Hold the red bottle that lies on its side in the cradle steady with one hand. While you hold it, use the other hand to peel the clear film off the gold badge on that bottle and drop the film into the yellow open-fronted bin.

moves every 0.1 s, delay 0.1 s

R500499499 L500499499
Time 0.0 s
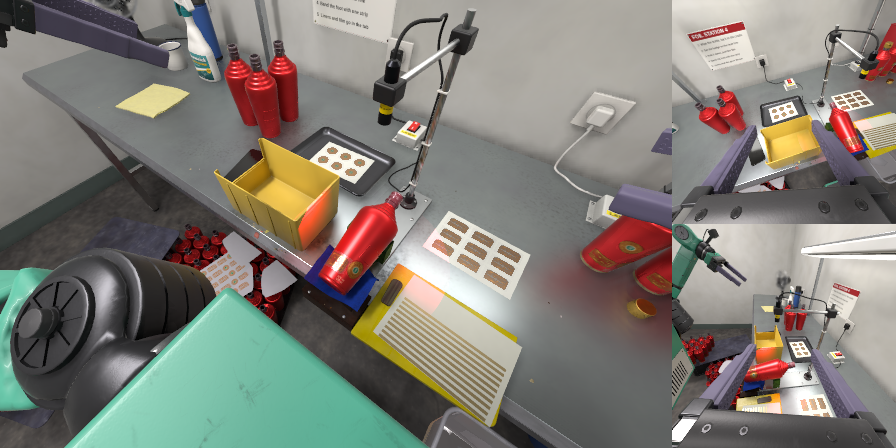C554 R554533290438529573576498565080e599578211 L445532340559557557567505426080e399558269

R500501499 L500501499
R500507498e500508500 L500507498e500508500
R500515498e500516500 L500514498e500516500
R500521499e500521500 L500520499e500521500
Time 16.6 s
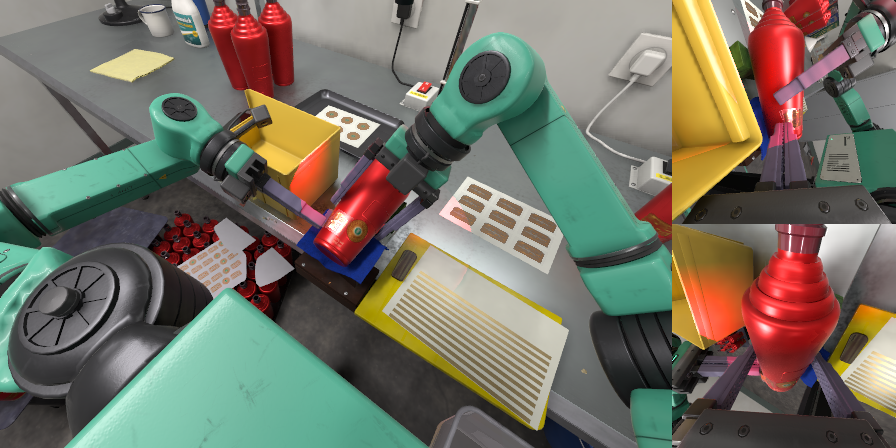C554 R507583316451587499577543453076e572563263 L494580311582542461523413456001e400555277

R500499499505498506500
R500499499505498507500
R500499499504498506500
R500500500
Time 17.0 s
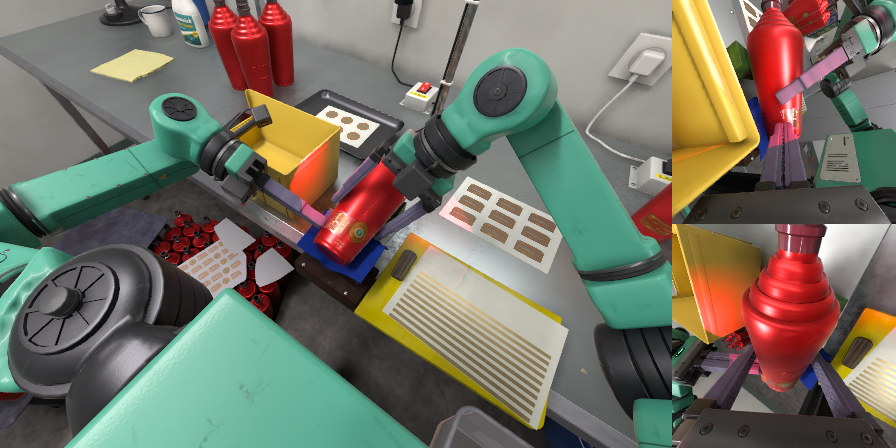C554 R507583316444583504574552458076e575567260 L494580311582541461522413456001e400555278

R500502500501499502500
hold
hold
L499501501
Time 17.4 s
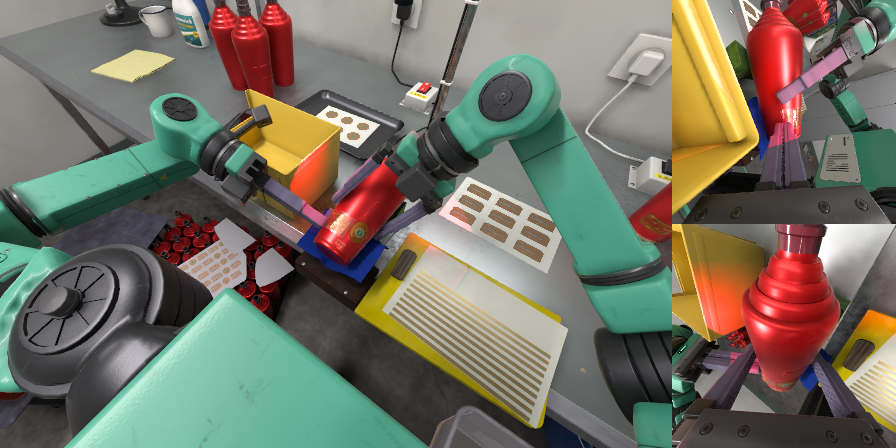C554 R507583316443582504574553459076e575567260 L494580311582541461522413456001e400555278

L498500501
L498500501
L498501501
hold
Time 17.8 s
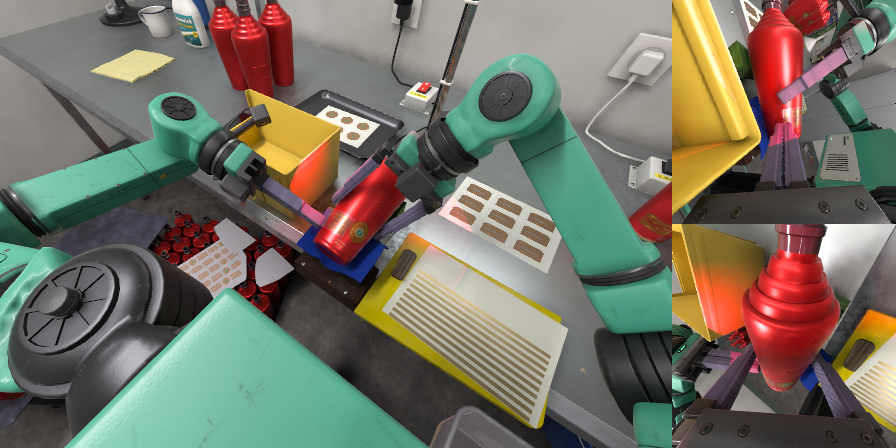C554 R507583316443582504574553458076e575568260 L493580312582542461523413456001e400555278

L499502500
L500502500
L500502500
L501502500
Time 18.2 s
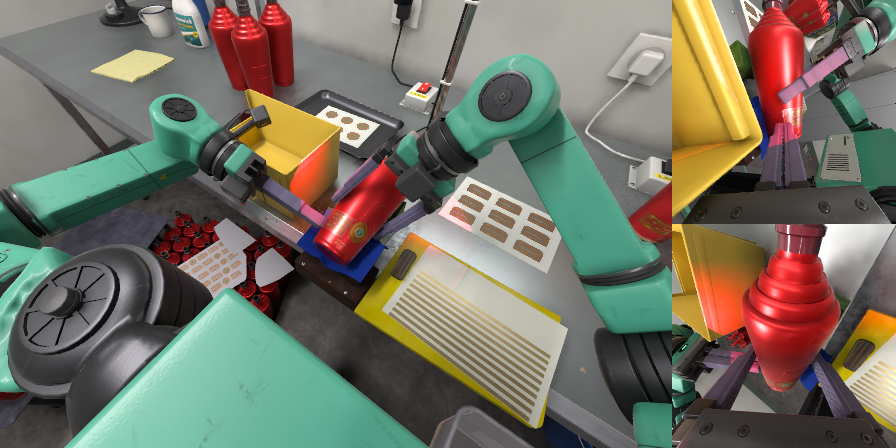C554 R507583316443582504574553458076e574568260 L494580312582541461522413456001e400555278

hold
L500501499
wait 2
L501501499
L502501499
L502500498502500503500
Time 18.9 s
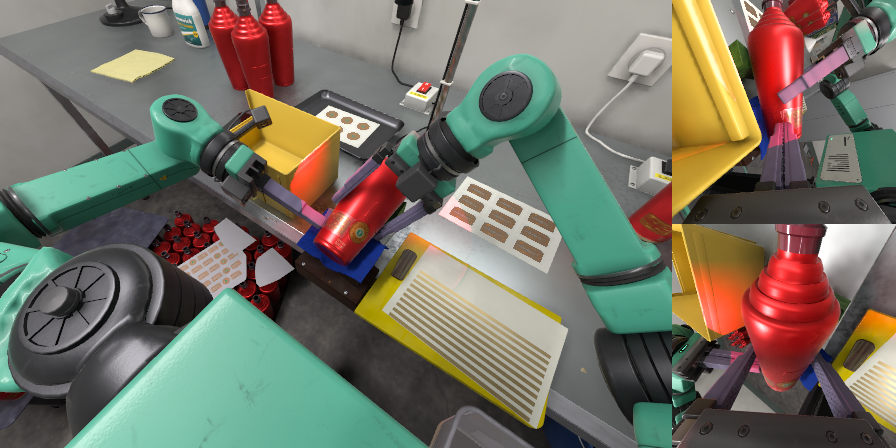C554 R507583316443582504574553459076e575568260 L494580311582541461523413456001e400555278

L502499497504499506500
L503498497505498508500
L503498497506498508500
L503498496507498509500
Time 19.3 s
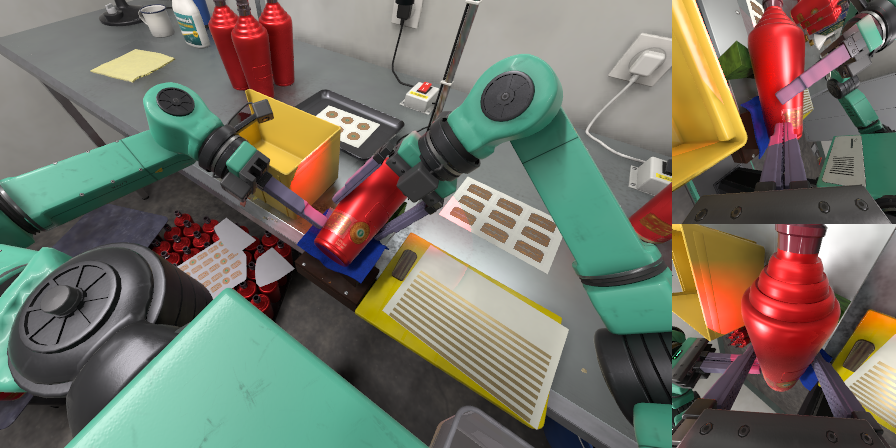C554 R507583316443582504574553459076e575568260 L494580311578552466532419450001e400554277

L504497496507497509500
L504497495507497509500
R499503501 L504497495507498508500
L503499497504499505500
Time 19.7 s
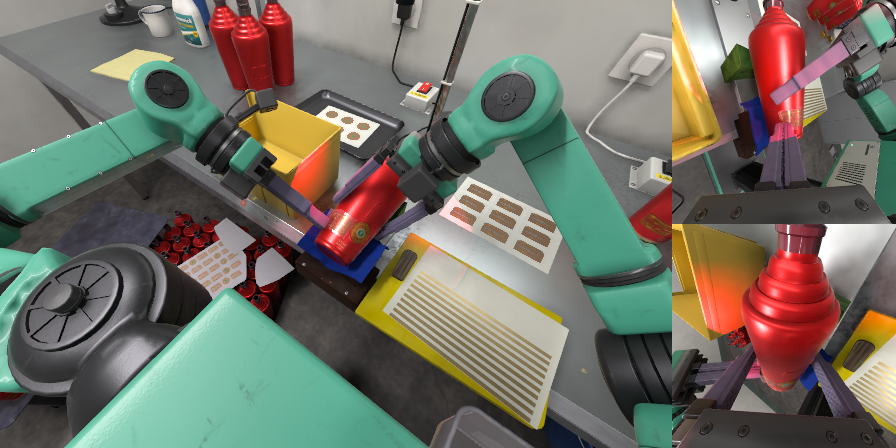C554 R507583316443582504574554459076e575568260 L495579310573564475544429445001e400552276

hold
hold
hold
hold
